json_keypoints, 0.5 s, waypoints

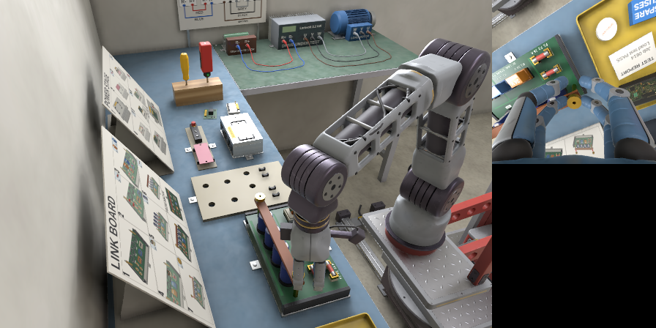R 795 211 99, -6 3 -100, 43 90 0, 16, tips 18 -16 146, 18 16 147, -18 18 147, -18 -18 148. Base. Camera 1037 592 715, -23 -75 -62, -96 29 0
{"arm": {"points": [802.6, 207.5, 219.1, 787.6, 194.7, 99.5, 802.8, 226.8, 99.4], "thumb": [18.3, -15.8, 146.3], "index": [18.4, 15.8, 146.5], "middle": [-18.4, 18.0, 147.5], "ring": [-18.4, -18.0, 147.8]}, "base": [0.0, 0.0, 0.000]}

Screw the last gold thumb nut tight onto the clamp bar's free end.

{"arm": {"points": [812.1, 212.4, 218.2, 794.5, 220.6, 98.5, 829.1, 219.9, 98.4], "thumb": [18.3, -15.8, 146.6], "index": [18.4, 15.5, 146.9], "middle": [-18.4, 10.0, 144.8], "ring": [-18.4, -9.6, 144.6]}, "base": [-0.2, -0.4, 0.000]}
